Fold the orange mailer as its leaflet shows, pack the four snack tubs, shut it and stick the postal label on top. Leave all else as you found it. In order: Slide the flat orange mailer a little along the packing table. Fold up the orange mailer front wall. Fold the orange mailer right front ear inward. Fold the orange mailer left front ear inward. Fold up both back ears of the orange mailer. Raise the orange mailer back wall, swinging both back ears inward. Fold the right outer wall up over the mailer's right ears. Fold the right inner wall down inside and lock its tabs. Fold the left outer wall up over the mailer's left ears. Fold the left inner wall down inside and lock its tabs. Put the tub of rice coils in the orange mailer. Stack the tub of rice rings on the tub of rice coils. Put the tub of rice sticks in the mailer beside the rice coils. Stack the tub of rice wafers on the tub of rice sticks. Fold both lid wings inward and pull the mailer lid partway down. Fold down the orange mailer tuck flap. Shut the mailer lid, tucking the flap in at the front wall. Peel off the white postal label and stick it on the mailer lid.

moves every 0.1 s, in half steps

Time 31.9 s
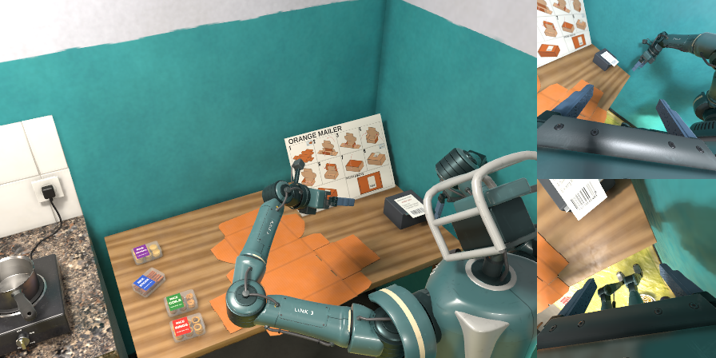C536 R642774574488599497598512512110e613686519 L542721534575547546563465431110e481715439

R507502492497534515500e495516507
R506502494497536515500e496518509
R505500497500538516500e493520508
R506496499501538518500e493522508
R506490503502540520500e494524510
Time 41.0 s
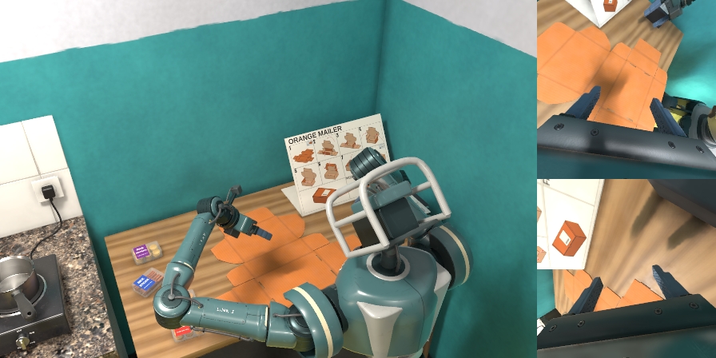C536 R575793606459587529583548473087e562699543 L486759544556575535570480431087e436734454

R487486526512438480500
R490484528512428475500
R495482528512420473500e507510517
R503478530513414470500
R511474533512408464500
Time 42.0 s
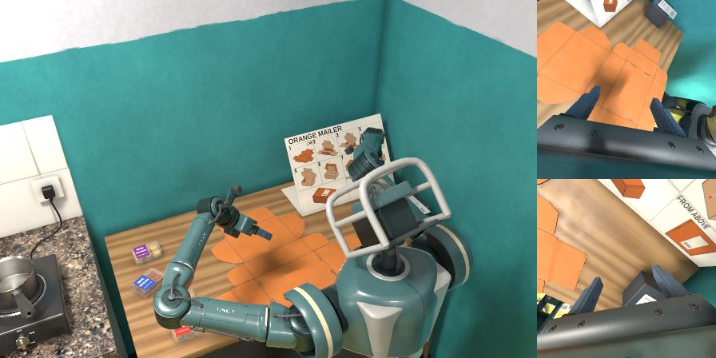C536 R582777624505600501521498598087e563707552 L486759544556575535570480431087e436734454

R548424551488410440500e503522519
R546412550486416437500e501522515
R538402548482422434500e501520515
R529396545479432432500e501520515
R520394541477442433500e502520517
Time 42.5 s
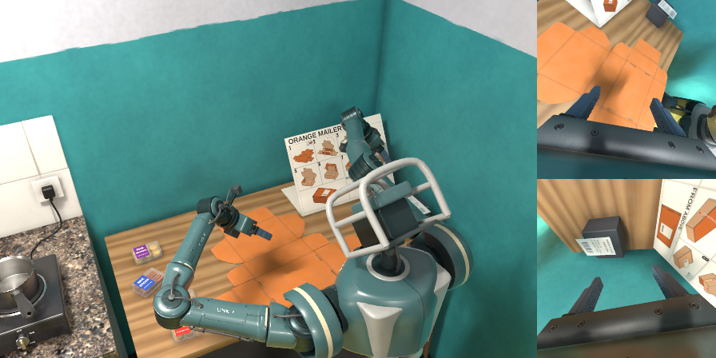C536 R593753637558581510452525584087e564713557 L486759544556575535570480431087e436734454

R509394534479452436500e501518515
R498400526481462440500e501518511
R490406519483470443500
R486414512485478451500
R483428507487484459500
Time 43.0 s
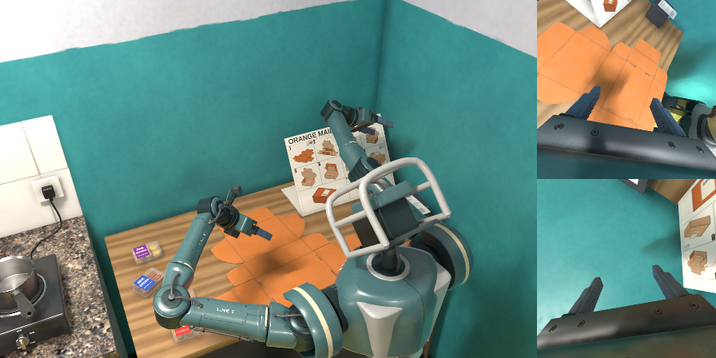C536 R593726643587543523452566558087e565717560 L486759544556575535570480431087e436734454

R484442504491488466500
R485456501492492473500
R488468500495494482500
R496484500498498492500
hold
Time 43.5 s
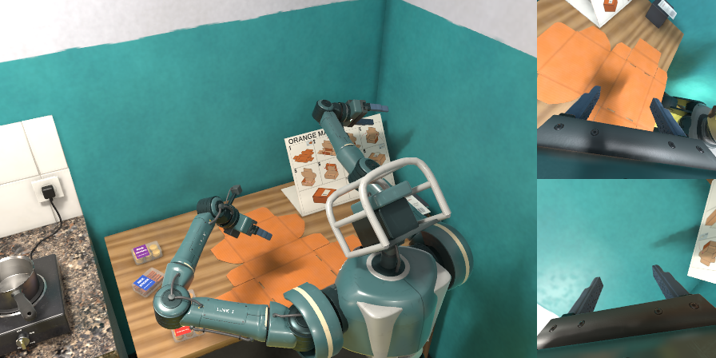C536 R589715644593526527464579550087e565719561 L486759544556575535570480431087e436734454

hold
hold
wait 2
R500498500502500499500
R503496501
R506492499504502498500
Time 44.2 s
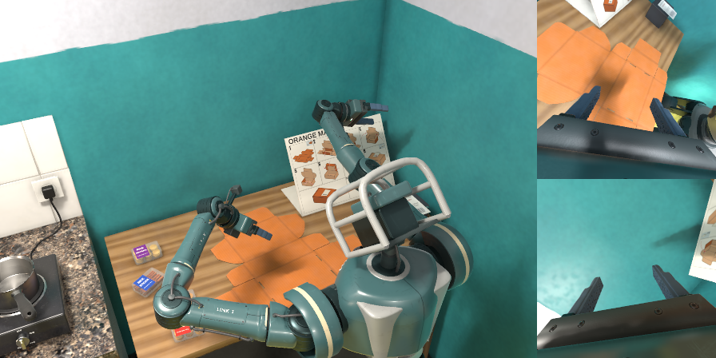C536 R589715644593525527464579551087e565720561 L486759544556575535570480431087e436734454

R511490499504504500500
R513488500506504499500
R515484499509504500500
R514480497509504500500
R516476496511506499500
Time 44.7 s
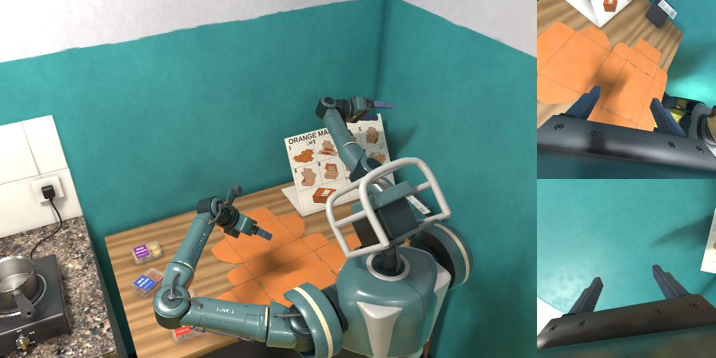C536 R593711643594522525467575557087e566718562 L486759544556575535570480431087e436734454

R519474497512506498500e507500508
R520474496512506498500e504502507
R522470495514508497500e507504505
R523466492516508496500e506498506
R521464493516508496500e507498505
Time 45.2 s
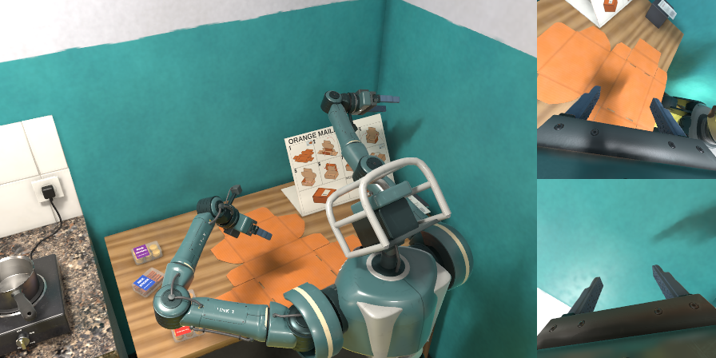C536 R599703642596517521473568568087e568718563 L486759544556575535570480431087e436734454

R520462491519506497500e505500504
R519460489520506496500e504500503
R518458488519508494500e509500504
R517452486521508493500e510498506
R515454485521506493500e506500506
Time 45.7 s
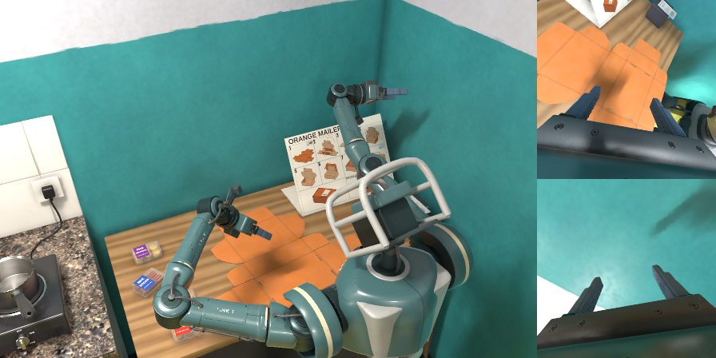C536 R604692639598509517481555581087e570718564 L486759544556575535570480431087e436734454

R512452484523506492500e506500503
R509450484525506491500e509498504
R507450483525504491500e507498505
R503450480524504489500e506500503
R498450480523504488500e506502503
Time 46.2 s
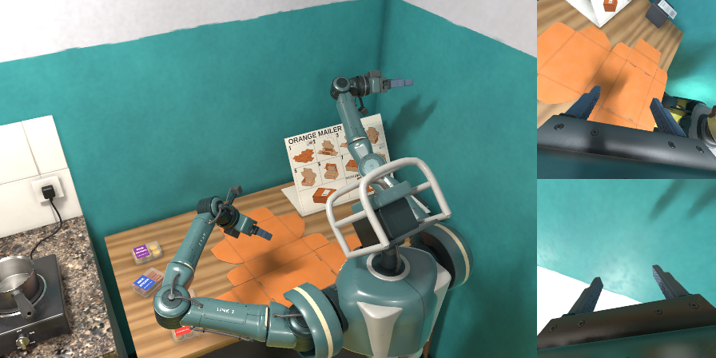C536 R606678634599497513489537592087e572718565 L486759544556575535570480431087e436734454

R494450481525502487500e505502504
R489450481525500487500e505502504
R484452479524500485500e506502506
R481454478523500483500e504502507
R478456480523500483500e505502502
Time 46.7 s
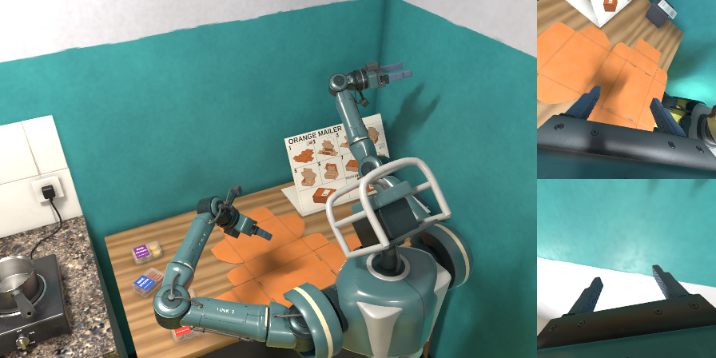C536 R603665628598481510494517598087e573718566 L486759544556575535570480431087e436734454

R472458481522500481500e505502502
R465458478518500479500e505504504
R458458477509502475500e502506504
R450454475503506471500e502506499
R441450471495512466500e499504498
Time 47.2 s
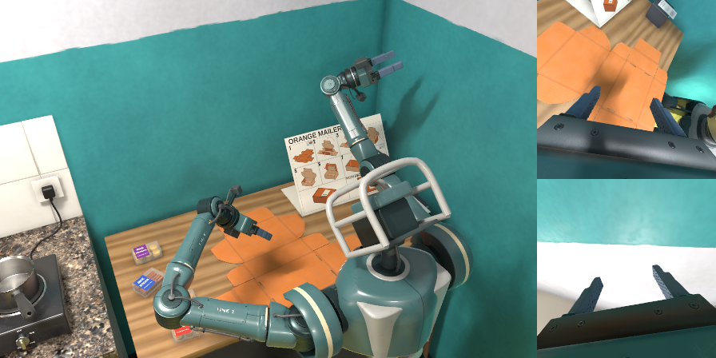C536 R592653623591460505497506600087e574719567 L486759544556575535570480431087e436734454

R431448465484520463500e499504498
R420448457476530461500e498506496
R410450451473540458500e495506496
R403456448473548458500e495506496
R400462445475554459500e496504502
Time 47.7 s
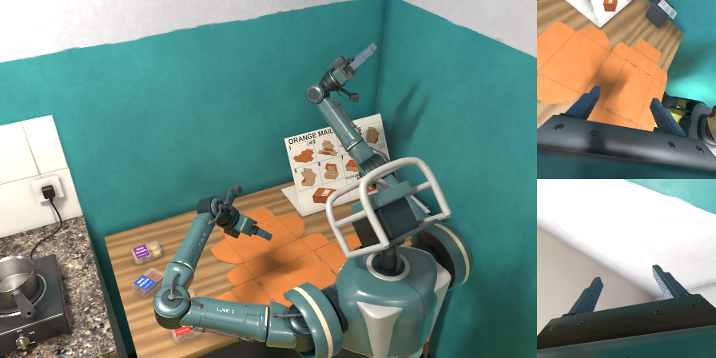C536 R570640611570429493532522592087e573720567 L486759544556575535570480431087e436734454

R401470445482558462500e501504502
R408480448491558466500e505502502
R419490451502552470500e512500505
R431498453511544469500e519502515
R446506459519536469500e530502518
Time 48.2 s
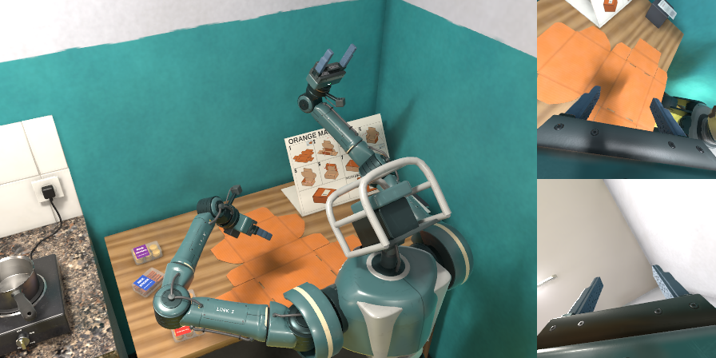C536 R546636597535411470577510563087e575720568 L486759544556575535570480431087e436734454

R457516467524528469500e537498521
R465524474527520467500e543498520
R473534483528514464500e546498521
R479542491526510463500e550498521
R485548501520508462500e553500521
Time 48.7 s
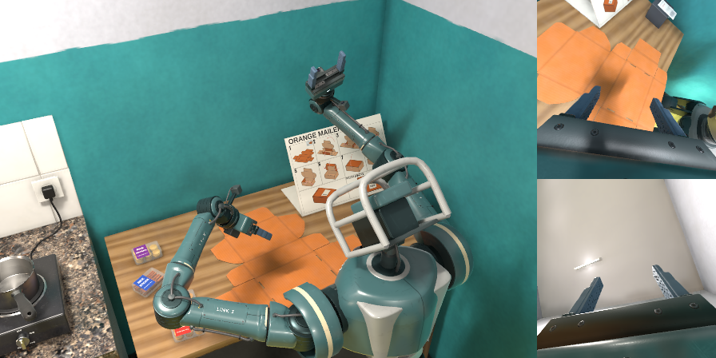C536 R537643591500416446584471545087e586720573 L486759544556575535570480431087e436734454

R487554509517506461500e553500517
R491558516514504463500e548500513
R493560520511504462500e545502512
R496564523508504464500e546502509
R500564525505504468500e542504507
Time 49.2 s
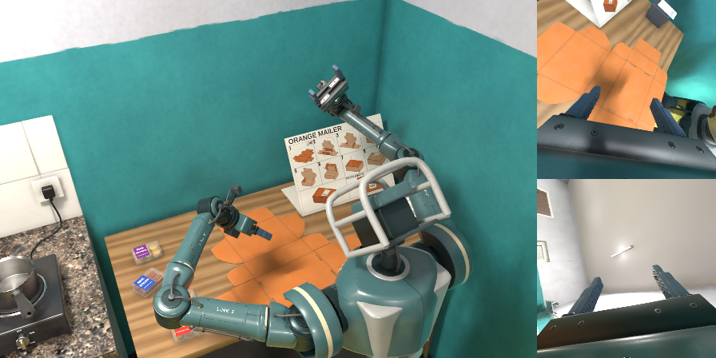C536 R535659596469428437569438537087e600720577 L486759544556575535570480431087e436734454

R504560528502504470500e540504506
R505558527500504470500e537502505
R509556525499504473500e537504505
R511550524498504476500e531504506
R511546524497502479500e527502499
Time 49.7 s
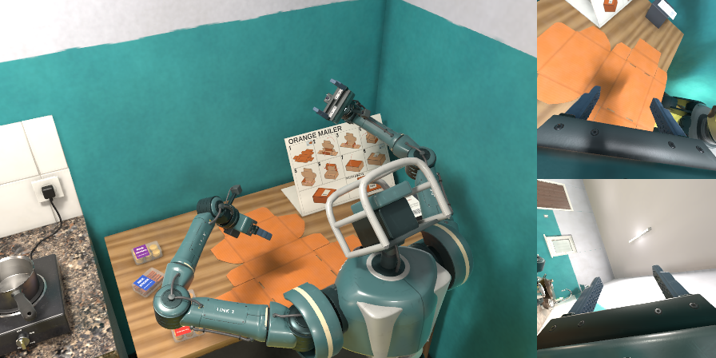C536 R536673602451438439554423535087e610722578 L486759544556575535570480431087e436734454

R511542519498502483500e521502500
R510536515497502486500e518502504
R509530513498502488500
R508522510499502489500
R504516507
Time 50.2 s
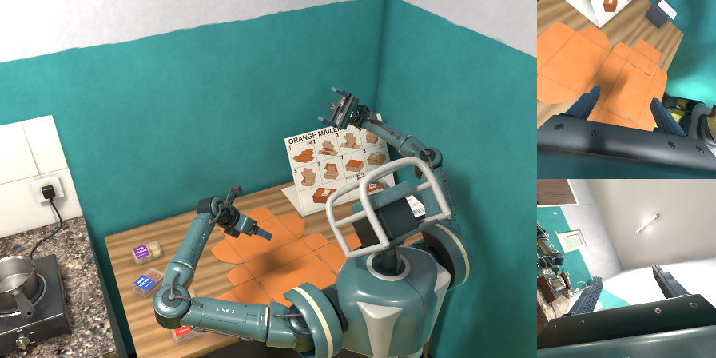C536 R539684607440445442542417536087e615722578 L486759544556575535570480431087e436734454

R502508504498500496500
R501504502
hold
R500500500
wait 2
R496502497502500499500
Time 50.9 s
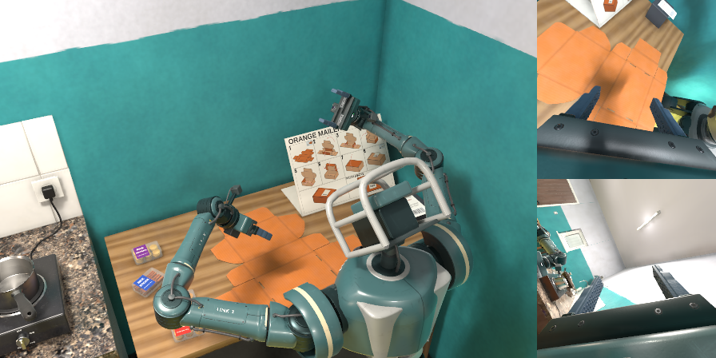C536 R540685608439445442541416537087e616723578 L486759544556575535570480431087e436734454

R493510492503498496500
R487522484505496493500
R481534474509494491500
R476546465513492486500
R473556455515490482500e502508504
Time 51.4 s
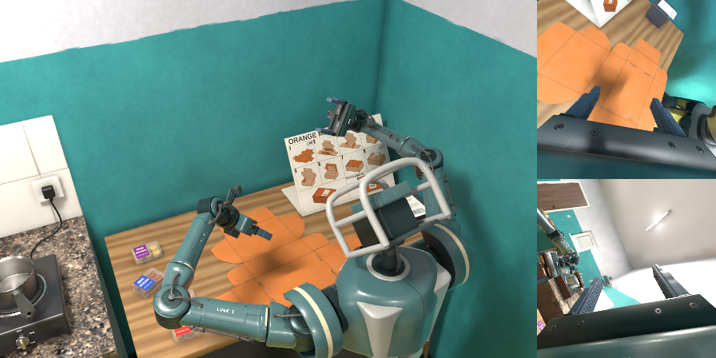C536 R536692602438454437532411533087e616723578 L486759544556575535570480431087e436734454

R472568445521488480500e505508502
R473580437524484478500e503510501
R478588430528482476500e502510504
R484600425532480476500e504510503
R495604421538476477500e504510503
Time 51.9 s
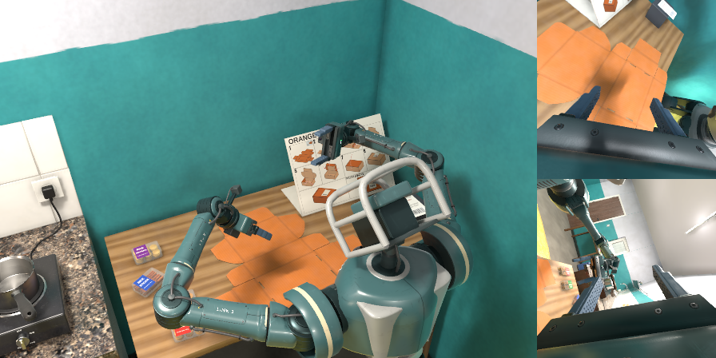C536 R529712587441480422511402517087e617725579 L486759544556575535570480431087e436734454

R503612418540474478500e504512503
R513616420546472480500e502510504
R522618424549468480500e504514503
R532616433550466484500e504514503
R537616443552466487500e504512503
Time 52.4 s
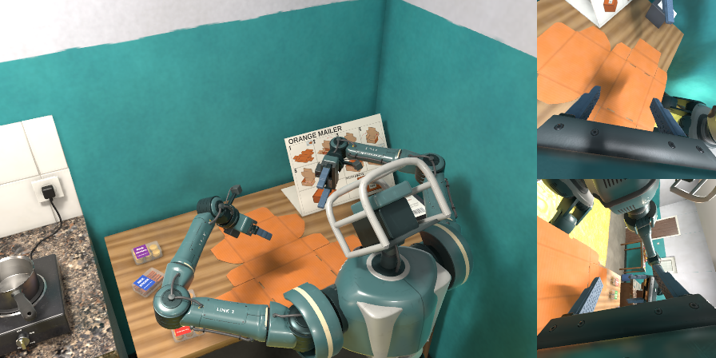C536 R533746564467529410492404472087e618729580 L486759544556575535570480431087e436734454

R542610456554466491500e504512503
R546604468558464493500e504512503
R544596480557464496500e505512502
R540584494555464500500e505512502
R534574504554464503500e505514502
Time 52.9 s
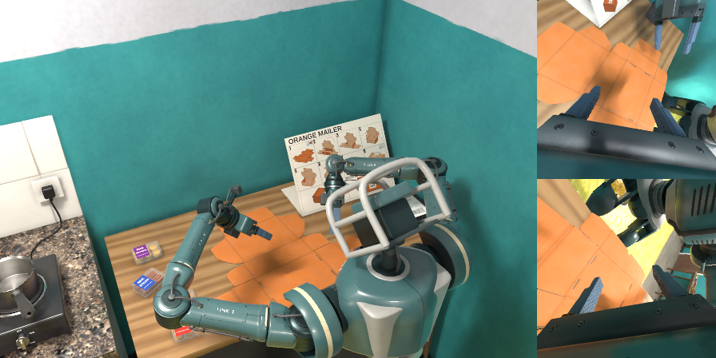C536 R544773556497573431505431427087e620733580 L486759544556575535570480431087e436734454

R527562512551466506500e505514502
R521552518549468507500e507508501
R514544522548470508500e503508501
R508532523542474509500e503512501
R504522523537476509500e503512501
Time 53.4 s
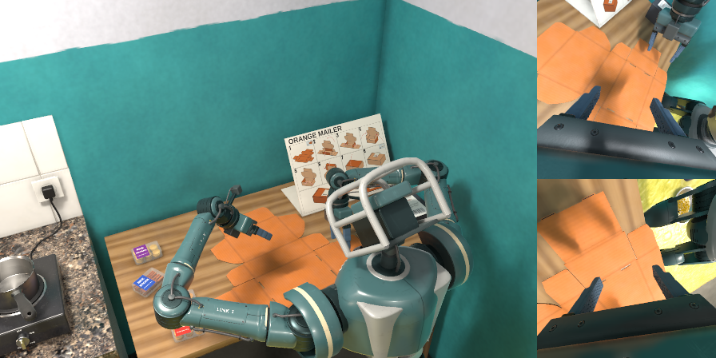C536 R549786560506595470533470410087e621736580 L486759544556575535570480431087e436734454

R500514521535478510500e504504500
R498510517530482509500e504502500
R497506515524486507500e500506500
R496502514517488507500e500506500
R496502509512492505500
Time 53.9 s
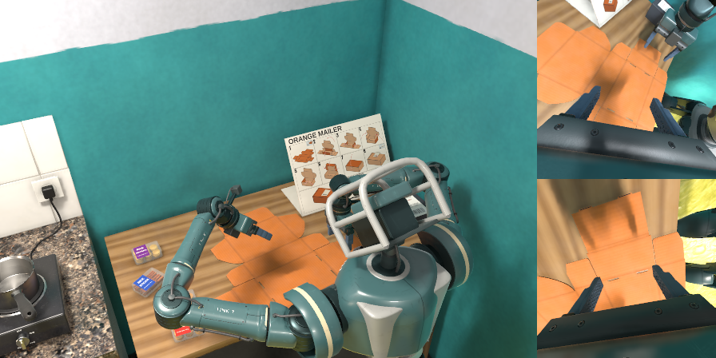C536 R549789565502600495548495412087e622737580 L486759544556575535570480431087e436734454

R497500504508496502500
hold
R500500500
hold
hold
R501506497500500500488 L499534482492510518488
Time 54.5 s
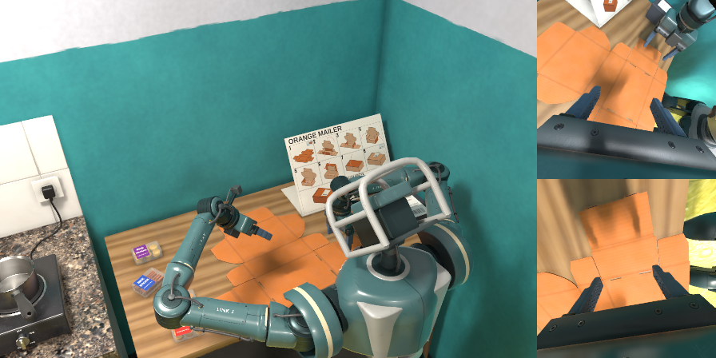C536 R549789565500600500550500413087e622737580 L486759544556575535570480431087e436734454

R500510496500500500476 L499568464483518536476
R500512496 L498580458479520546500e504484516
R500510496500500500474 L497578456479520546479e505480518
R502510495 L497580456479522546500
R502510495500500500481 L497582456479522546485
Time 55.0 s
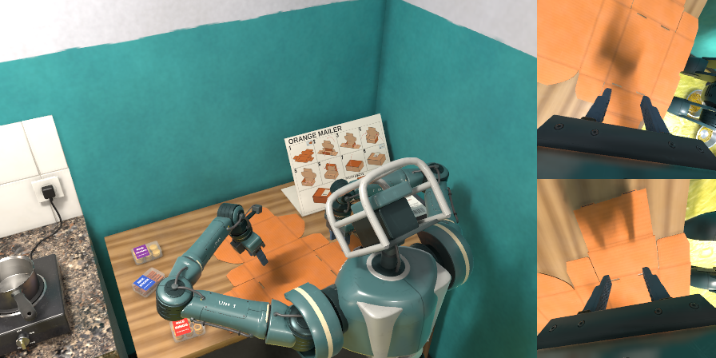C536 R549791564500600500550500413055e622738581 L485777534531594516562492422052e437730458

R500512496 L498580458481522545500
R500512496 L497572461482520542500
L498544476489512526500
R499502498 L500516491
hold
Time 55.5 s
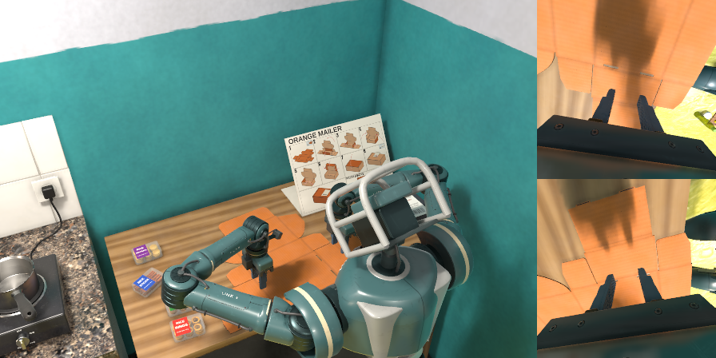C536 R549794563500600500550500413041e622739581 L484794525500600500550501413040e438730466

hold
R490532508 L493534504
R483562514500498500500 L486566508498498501500
R481570515 L483576507e500524512
R485562510 L487566505
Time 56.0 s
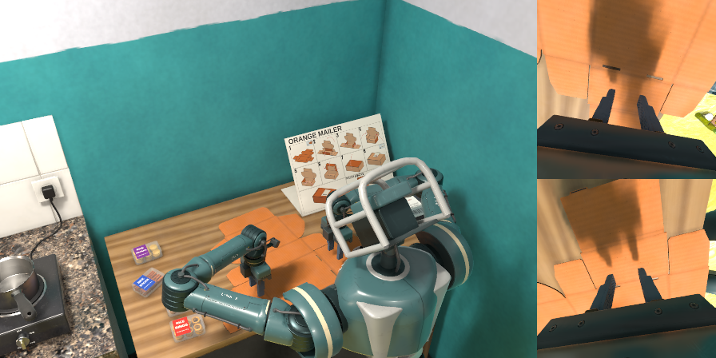C536 R546804565501600500551500414041e619745581 L481805526500600499551500414040e438735467

R493552504 L492556502
R498544501 L498546501
R500526500 L500528500
hold
hold
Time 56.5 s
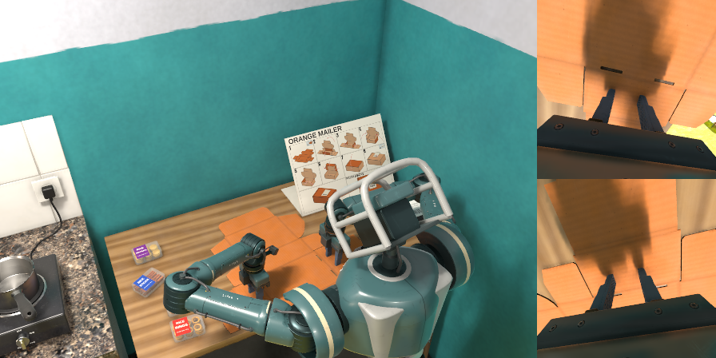C536 R545810566500600500551500414041e618748581 L481811527499600500551500414040e438737468

R493518515 L493520515
R484512534 L485512531
R474512560 L473512556
R470512571 L468512570
R469512576 L464512576
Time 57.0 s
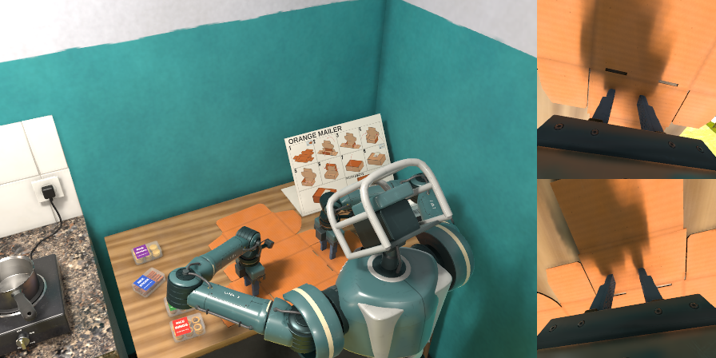C536 R540810575500600500551500414041e615748581 L477811536500600500551500414040e440738474

R469512576 L466510571
R475512562 L473510558
R482506546500500500494 L478504544502498499513
R489474526 L489470526
R496440505500500500488 L501434515500496500517e506462503
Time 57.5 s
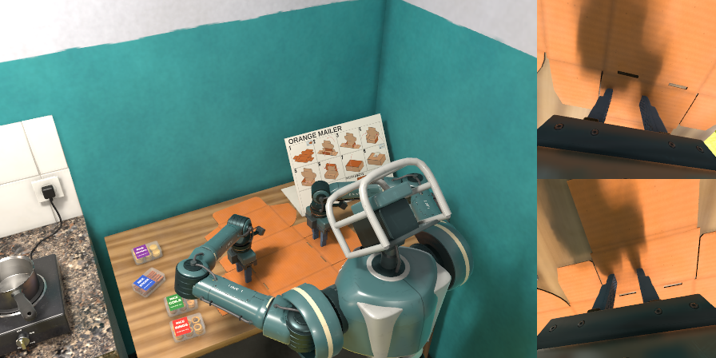C536 R535810589500600499551499414036e609748582 L471811549500600500551500414048e443739481

R499434464503498501500e504462500 L521430514496476500500e506470503
R499458432503496501494 L534458520488452502507e528472544
R498484417500494500500 L541486530484436504500
R499494411498494501495 L548492533484432504507
R499496407500494500500 L551494531486430503500
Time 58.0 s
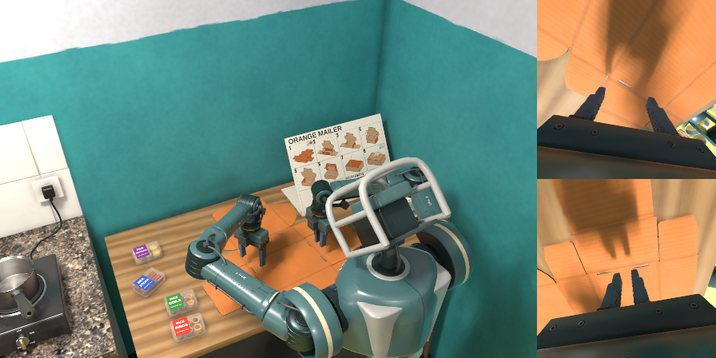C536 R534799572500600500554500416017e609742582 L479799556500599490583494444074e451732493

R499496407500494500494 L550494532486430503507
R499498410499494498500 L548496533486430503500
R499498410497494499497 L548496533483430502507
R498498408498492501500 L548496533483430502500
R499498407498492501494 L550496532486430503507
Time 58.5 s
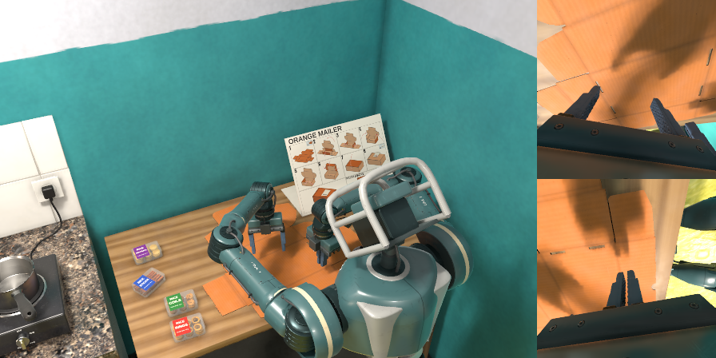C536 R534798549500600500559500419006e601742581 L491797563506597478600494502088e465733506

R500496409500494500500e449488489 L550496532486430503500
R499496414500496500500 L544496531486434503500
R499500448 L527496520492460502500
R499500482 L510498506498486501500
hold
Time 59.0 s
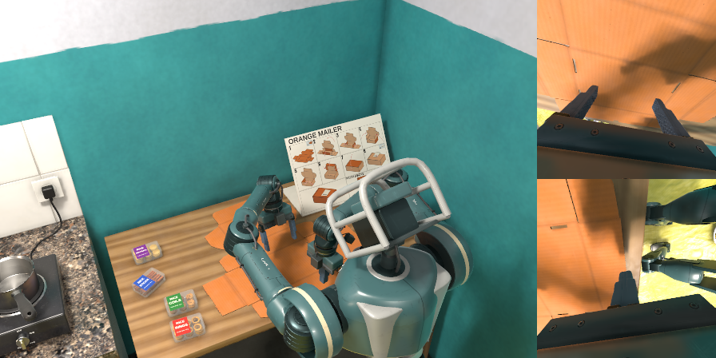C536 R533797530500600501562500421000e591740579 L502796570516595473586500551096e473735513

hold
L498500501
R501502502500498500500
R503520494 L502520495
R508552482500500500500 L504556482
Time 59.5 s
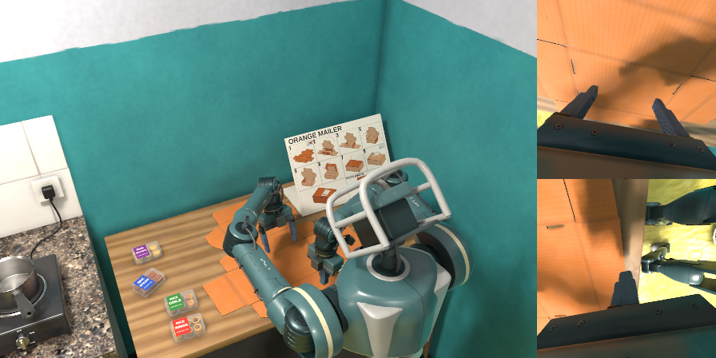C536 R534800529500600500563500422000e591741579 L502799569516595474586500551096e473736512

R509568479 L505574479
R504562486 L502566487
R502542495 L501544497
R502520499
hold
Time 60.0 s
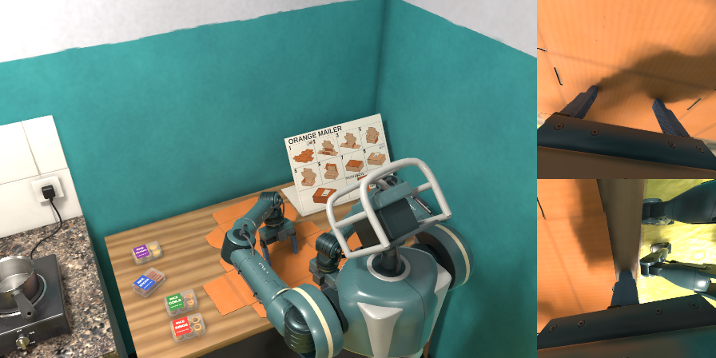C536 R535811527500600501562501422000e589748578 L502810567515595473586500551096e471742512

L500508500
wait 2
R497502504 L500514500
R495500507 L500518500
R492500514 L498520501
R492500514
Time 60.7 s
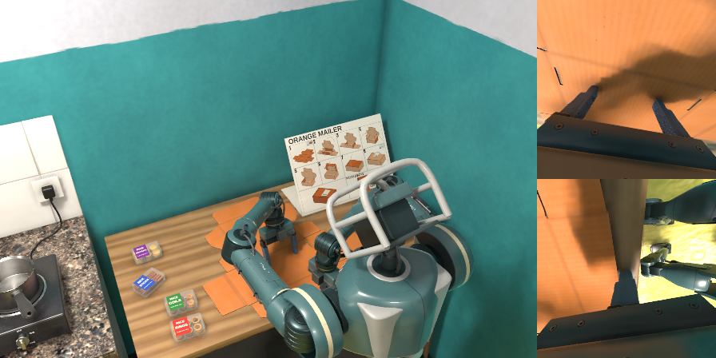C536 R534811527500600500562500422000e589748578 L502810567515595473586501551096e471742512

R494500510
hold
L500520500
hold
hold
R495496507503500496500
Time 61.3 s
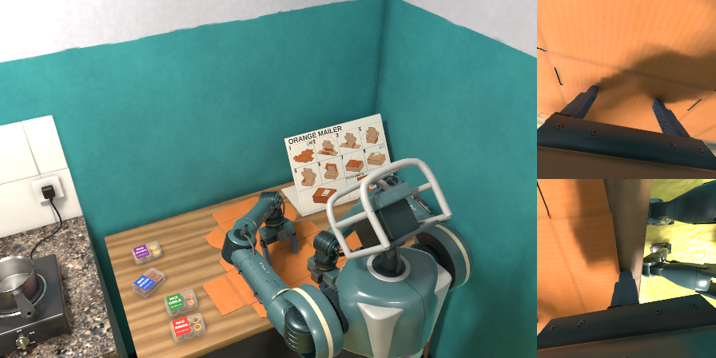C536 R534811528500600500562500422000e589748579 L502810567515595473586501551095e471742512

R494494510508500489500
R493492508513502482500
R493494508515506478500
R492496507518508483500
R492496507518512490500
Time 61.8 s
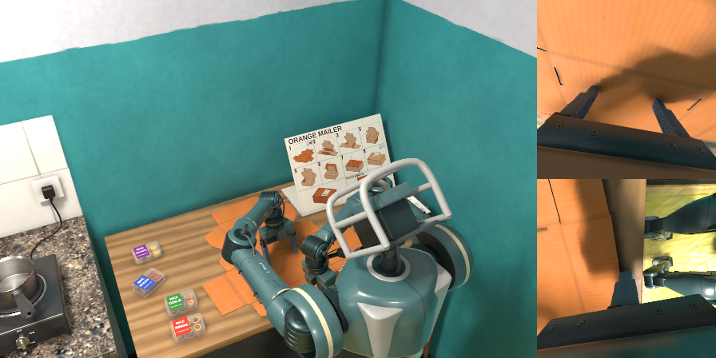C536 R533810529517598511558499419000e579745575 L502810567514595474586501551095e471742512

R494496506518514495500
R494498506519514497500
R494498506517514502500
R492496507518514508500
R494496506519512510500
